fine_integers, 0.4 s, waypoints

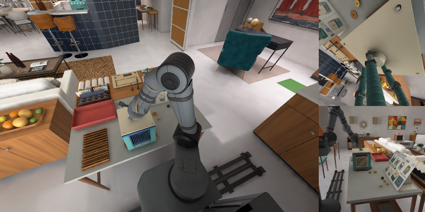R 532 117 264, 57 11 -81, -80 -13 -59, 61. Base. Camera 14 139 874, 62 -25 -74, -37 -93 0
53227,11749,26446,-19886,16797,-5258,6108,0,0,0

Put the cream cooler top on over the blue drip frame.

53163,11725,25187,-19883,16805,-5264,5549,1,0,0
